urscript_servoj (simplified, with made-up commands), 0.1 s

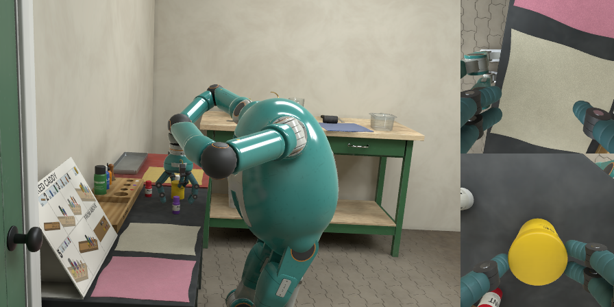R joints 46 98 -51 136 82 -70 -61, 294 -343 871, 0 0 -100, -43 90 0, 51, tips 0 -34 145, 12 34 146, -12 34 146. L joints 78 61 -55 128 -90 98 82, 355 157 960, 1 0 -100, 100 -1 1, 69, tips 0 44 145, 12 -42 146, -12 -42 146. Torso joints 469. Base. Camera 548 1706 1461, -22 -95 -22, -98 21 5
right: servoj([0.8006, 1.7177, -0.8985, 2.3822, 1.4382, -1.2197, -1.0581])
right: rq_move(152)
right: set_thumb([0.000, -0.034, 0.145])
right: set_index([0.012, 0.034, 0.146])
right: set_middle([-0.012, 0.034, 0.146])
left: servoj([1.3648, 1.0715, -0.9548, 2.2403, -1.5702, 1.7043, 1.4382])
left: rq_move(116)
left: set_thumb([0.000, 0.044, 0.145])
left: set_index([0.012, -0.042, 0.146])
left: set_middle([-0.012, -0.042, 0.146])
set_torso([0.469])
set_base([0.000, 0.000, 0.0000])

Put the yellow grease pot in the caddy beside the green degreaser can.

right: rq_move(188)
right: set_thumb([0.000, -0.022, 0.143])
right: set_index([0.012, 0.024, 0.145])
right: set_middle([-0.012, 0.025, 0.145])
left: rq_move(114)
left: set_thumb([0.000, 0.044, 0.146])
left: set_index([0.012, -0.043, 0.146])
left: set_middle([-0.012, -0.043, 0.146])
